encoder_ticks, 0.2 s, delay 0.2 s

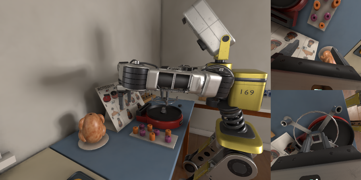R joints 84 41 -81 122 -92 97 7, 353 -124 135, 0 -1 -100, -96 28 0, 34. L joints 100 42 -95 93 -82 92 64, 479 198 179, 0 0 -100, -24 97 0, 110. Torso joints 380. Base. Camera 63 768 435, 51 -83 -24, -86 -51 -3
2998,2512,1128,3435,1005,3155,2125,34,3190,2529,972,3105,1114,3092,2778,110,380,0,0,2048

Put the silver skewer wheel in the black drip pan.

2998,2338,1110,3401,993,3154,2090,0,3199,2538,968,2885,1104,3126,2838,110,380,0,0,2048
